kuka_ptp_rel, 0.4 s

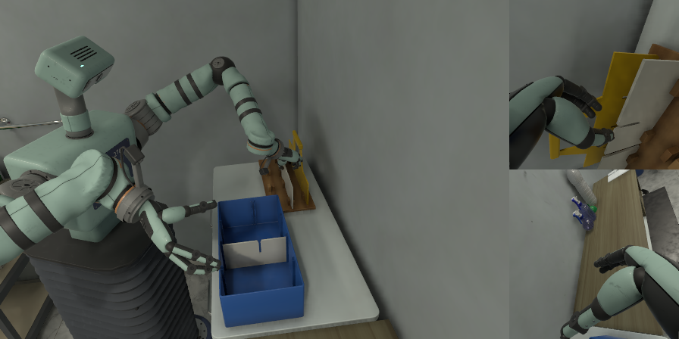R joints 77 91 -44 126 -147 90 -35, 536 -283 367, 83 49 -28, 32 -81 -49, 81, tips 13 -10 103, 18 89 104, 3 90 105. L joints 117 60 -124 104 -143 96 -128, 528 332 132, -21 53 -82, -93 -37 0, 28, tips 13 -19 105, 18 -60 106, 3 -59 105. Torso joints 252. Base. Camera 736 -641 715, -28 82 -51, 96 28 -7

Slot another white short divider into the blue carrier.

R: PTP_REL {A1 0.03, A2 -0.08, A3 -0.04, A4 -0.07, A5 -0.04, A6 0.03, A7 -0.04}
L: PTP_REL {A1 -3.61, A2 -1.77, A3 -0.32, A4 -0.56, A5 -2.29, A6 -1.27, A7 4.05}
L: GRIP(15.2)
L: SET_thumb({thumb_x -0.5, thumb_y -8.1, thumb_z 0.5})
L: SET_index({index_x 0.0, index_y 5.8, index_z 0.0})
L: SET_middle({middle_x 0.0, middle_y 5.6, middle_z 0.0})
